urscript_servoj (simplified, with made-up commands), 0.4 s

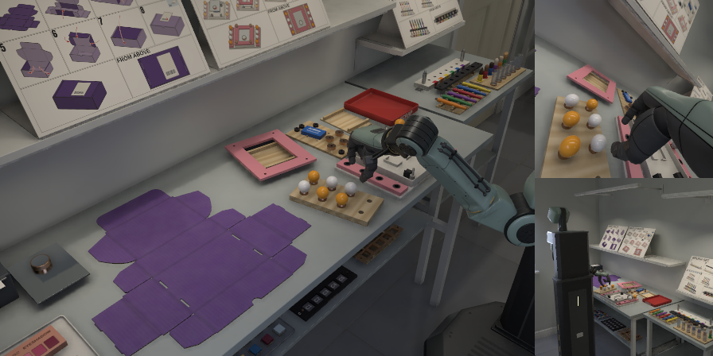R joints 50 13 122 -47 -99 40, 278 -481 887, -12 -26 -96, -38 -88 28, 25, tips 20 26 149, 20 87 150, 8 52 89, -13 48 80. Torso joints 534. Base. Camera 1216 152 1623, -57 -59 -57, -71 71 -2
servoj([0.8787, 0.2230, 2.1260, -0.8129, -1.7334, 0.6919])
rq_move(200)
set_thumb([0.020, 0.026, 0.149])
set_index([0.020, 0.087, 0.150])
set_middle([0.008, 0.052, 0.089])
set_ring([-0.013, 0.048, 0.080])
set_torso([0.534])
set_base([0.000, 0.000, 0.0000])

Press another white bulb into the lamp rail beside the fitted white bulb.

servoj([0.8392, 0.2382, 2.1038, -0.7947, -1.7243, 0.6998])
rq_move(201)
set_thumb([0.020, 0.025, 0.149])
set_base([0.000, 0.000, 0.0002])
